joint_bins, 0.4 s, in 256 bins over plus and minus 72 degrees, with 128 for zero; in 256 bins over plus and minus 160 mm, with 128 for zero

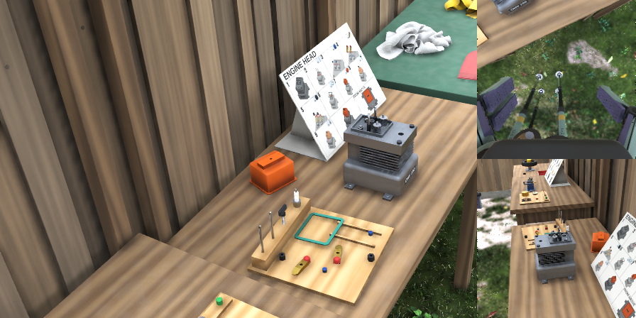R joints 83 112 -49 113 -50 114 -132, 526 -101 337, 0 0 -100, 0 -100 0, 120. Torso joints 618. Base. Camera -278 1097 1088, 73 -39 -56, -53 -84 -11

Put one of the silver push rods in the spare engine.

127 128 127 128 128 128 128 255 128 135 129 128
